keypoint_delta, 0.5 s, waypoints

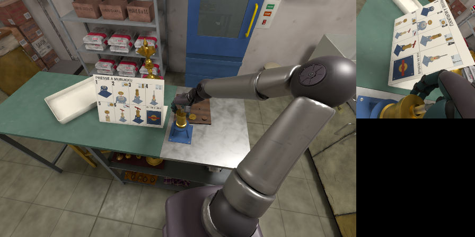R 15 616 518, 4 100 3, -84 2 55, 51, tips 15 12 124, 24 77 125, 6 78 125, -10 40 63, -21 39 57. Base. Head -6 52. Camera 811, 0 79 62, 100 0 0

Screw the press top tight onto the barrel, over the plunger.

R500500502462502484541499512t502525496i499488498m500487497r500500496l500500496 B500500500
